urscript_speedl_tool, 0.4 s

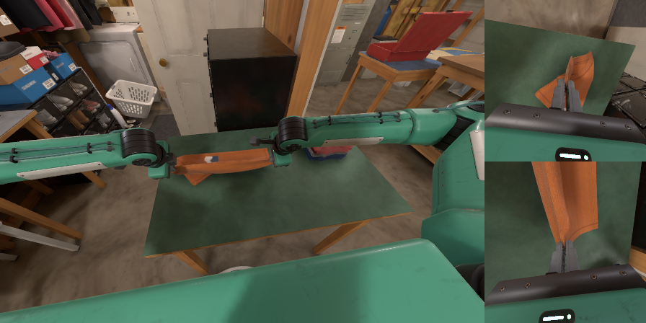R 117 463 421, -7 91 40, -12 -41 90, 4. L -259 461 371, -6 91 42, -12 -42 90, 4. Base. Head -9 49. Camera 547, 0 75 66, 100 0 0

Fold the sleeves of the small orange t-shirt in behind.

speedl(in_tool([-0.001, -0.034, 0.012, -0.09, 0.00, -0.02]), a=5) # right
rq_move(255) # right
speedl(in_tool([-0.001, -0.037, 0.012, -0.09, 0.01, 0.00]), a=5) # left
rq_move(255) # left
set_base([0.000, 0.000, 0.000])
set_head([0.00, 0.00])
